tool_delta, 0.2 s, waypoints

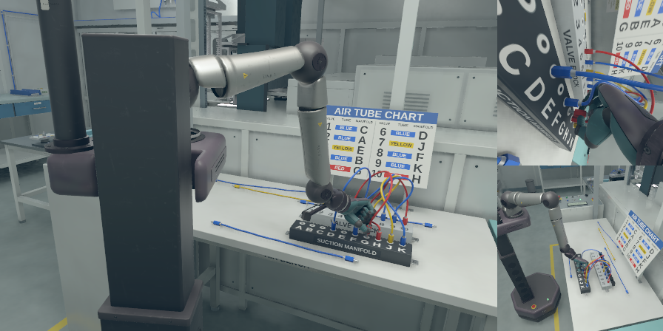R 385 495 963, 67 67 -32, 43 -1 90, 0, tips 14 36 106, 18 57 109, 6 45 63, -11 43 56, -22 42 51. Base. Camera 554, 1 29 96, 100 -2 0

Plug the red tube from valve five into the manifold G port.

R507498500500499500501t507524483i506476481m500500500r500500500l500500500 B500500500
